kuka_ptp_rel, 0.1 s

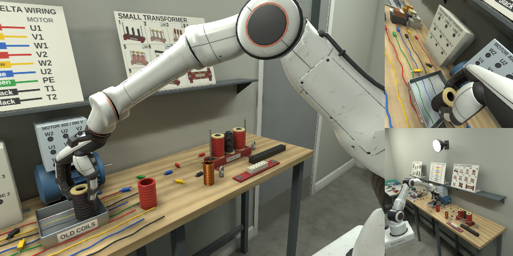R joints -36 36 81 -5 31 -13, 659 461 934, -1 -1 -100, 79 62 -1, 47, tips 22 30 177, 34 98 178, 8 98 179, -15 61 79, -31 59 72. Torso joints 496. Camera -58 477 1300, 84 -47 -27, -49 -87 -4

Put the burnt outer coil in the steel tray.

PTP_REL {A1 0.01, A2 0.07, A3 0.07, A4 0.07, A5 -0.16, A6 0.01}
GRIP(32.6)
